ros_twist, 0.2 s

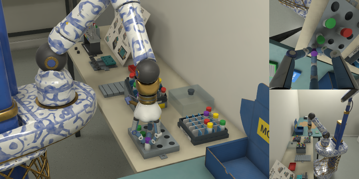R 209 -362 67, 0 0 -100, 93 -36 0, 15, tips 0 -15 146, 13 8 146, -14 8 146. Base. Camera -450 -1193 818, 52 71 -47, 80 -60 -2

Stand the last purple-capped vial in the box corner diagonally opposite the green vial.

twist: {linear: {x: 0.000, y: 0.000, z: 0.083}, angular: {x: 0.00, y: 0.00, z: 0.00}}
gripper: {position: 0.000}
thumb: {thumb_x: 0.000, thumb_y: 0.000, thumb_z: 0.000}
index: {index_x: 0.000, index_y: 0.000, index_z: 0.000}
middle: {middle_x: 0.000, middle_y: 0.000, middle_z: 0.000}
cmd_vel: {linear: {x: 0.000, y: 0.000}, angular: {z: 0.00}}
